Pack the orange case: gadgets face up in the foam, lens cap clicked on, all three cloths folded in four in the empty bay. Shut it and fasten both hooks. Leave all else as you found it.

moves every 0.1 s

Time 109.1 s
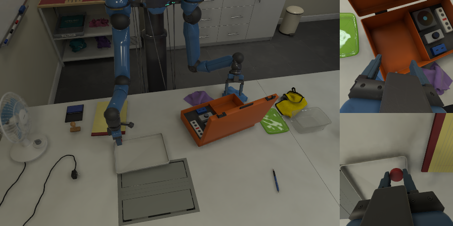C547 R427778453500600500472501596036e427734532 L602761532493582443401500513080e543750598

R539491509500484501500
R544492510500482501500
R545492510500482500500
R544493510499483500500
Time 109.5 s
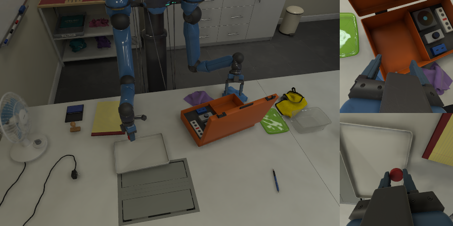C547 R445774457499600499448500585036e434735534 L602761532493582443401500513080e543750598

R544493510499482500500
R544493510500482501500
R545492510500482501500
R545492510500482500500
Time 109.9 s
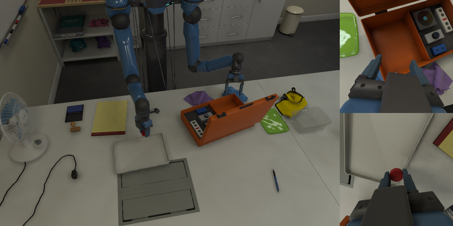C547 R465771462498600498427500568036e443735536 L602761532493582443401500513080e543750598

R544493511500483500500
R543494513500484500500
R543495515500485500500
R543497517500486499500
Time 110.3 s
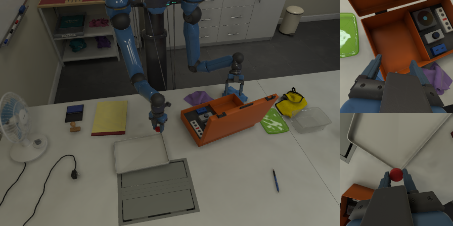C547 R485768467498600497412500547036e451734537 L602761532493582443401500513080e543750598

R543498519501487499500
R543498520501488500500
R543498520501488500500
R543499520501487499500
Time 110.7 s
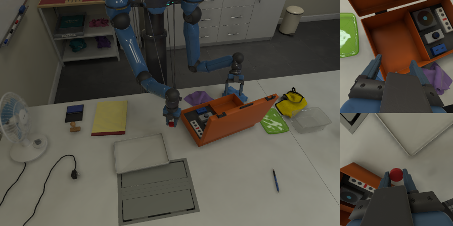C547 R504768476499600498404499529036e460732539 L602761532493582443401500513080e543750598

R542499521501487499500
R542498520501488499500
R543498520501488499500
R543499520501488500500
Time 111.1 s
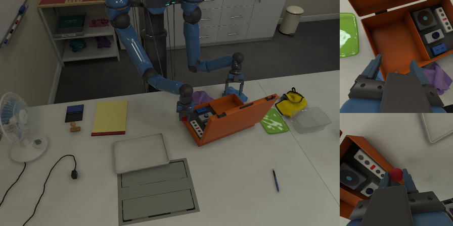C547 R523767485500600499400500510036e469728541 L602761532493582443401500513080e543750598

R543499521500488500500
R542499521500489499500
R541501522500491499500
R541502522500492500500
